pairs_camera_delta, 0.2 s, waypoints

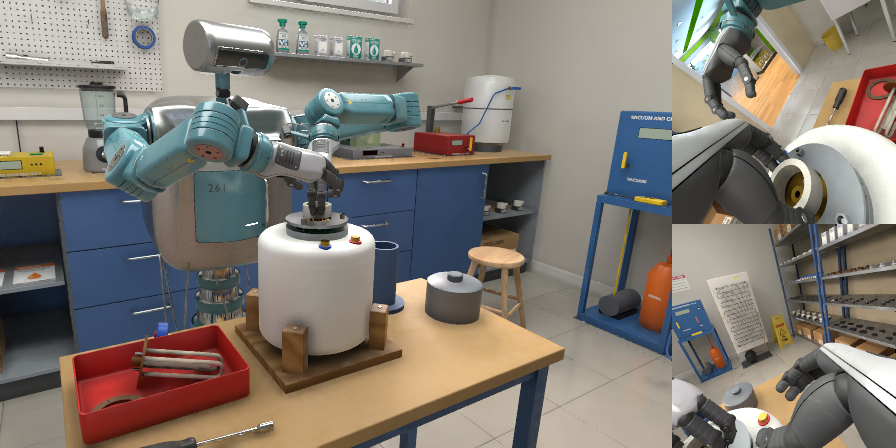R -39 -68 847, 18 36 92, 97 8 -22, 45, tips 15 17 124, 21 77 126, 4 77 125. L -41 -40 995, 0 97 25, -2 -25 97, 52, tips 15 -12 124, 22 -79 125, 4 -79 125. Base. Camera 1243, 3 -97 -26

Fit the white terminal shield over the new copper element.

R: position x=+0 y=+0 z=+0 rotation rx=+0.1 ry=+0.0 rz=+0.1 grip=+1 thumb thumb_x=+0 thumb_y=+0 thumb_z=+0 middle middle_x=+0 middle_y=+0 middle_z=+0 | L: position x=+0 y=+6 z=+3 grip=-15 thumb thumb_x=+2 thumb_y=-27 thumb_z=-5 index index_x=-1 index_y=+18 index_z=-3 middle middle_x=+1 middle_y=+11 middle_z=-2 | base forward=+0 left=+0 turn_left=+0.0
